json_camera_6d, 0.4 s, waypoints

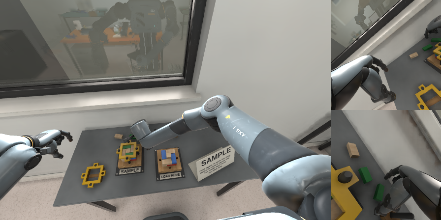R -134 140 797, 18 60 78, -37 -69 62, 56, tips 17 -3 124, 28 95 125, 6 44 75, -13 40 67. L -445 164 560, 1 69 73, 12 72 -68, 41, tips 17 -7 123, 27 -85 125, 6 -44 74, -13 -40 67. Base. Camera 1517, 0 -69 -72
{"right": {"position": [-0.134, 0.140, 0.797], "rotation": [-0.912, 0.398, -0.098, -0.369, -0.692, 0.620], "gripper": 0.056, "thumb": [0.017, -0.003, 0.124], "index": [0.028, 0.095, 0.125], "middle": [0.006, 0.044, 0.075], "ring": [-0.013, 0.040, 0.067]}, "left": {"position": [-0.445, 0.164, 0.560], "rotation": [0.992, -0.093, 0.080, 0.123, 0.720, -0.683], "gripper": 0.041, "thumb": [0.017, -0.007, 0.123], "index": [0.027, -0.085, 0.125], "middle": [0.006, -0.044, 0.074], "ring": [-0.013, -0.040, 0.067]}, "base": [0.000, 0.000, 0.000]}

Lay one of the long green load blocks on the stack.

{"right": {"position": [-0.129, 0.149, 0.815], "rotation": [-0.912, 0.398, -0.098, -0.369, -0.692, 0.620], "gripper": 0.033, "thumb": [0.017, 0.014, 0.124], "index": [0.026, 0.079, 0.125], "middle": [0.006, 0.044, 0.074], "ring": [-0.013, 0.040, 0.067]}, "left": {"position": [-0.445, 0.164, 0.560], "rotation": [0.992, -0.093, 0.080, 0.123, 0.720, -0.683], "gripper": 0.040, "thumb": [0.017, -0.007, 0.123], "index": [0.027, -0.085, 0.125], "middle": [0.006, -0.044, 0.075], "ring": [-0.013, -0.040, 0.066]}, "base": [0.000, 0.000, 0.000]}
